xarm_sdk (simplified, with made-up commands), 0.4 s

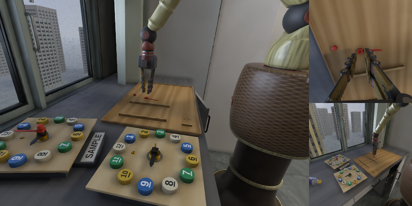R 646 82 64, 0 0 -100, -100 -6 0, 22. Base. Camera 300 835 334, 33 -86 -39, -92 -38 5
arm.set_servo_cartesian([646.0, 82.0, 64.2, 179.8, 0.2, -86.6])
arm.set_gripper_position(140)
base.move(0.0, 0.0, 0.0)

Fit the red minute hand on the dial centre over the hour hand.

arm.set_servo_cartesian([647.8, 79.4, 56.3, 180.1, -0.2, -86.8])
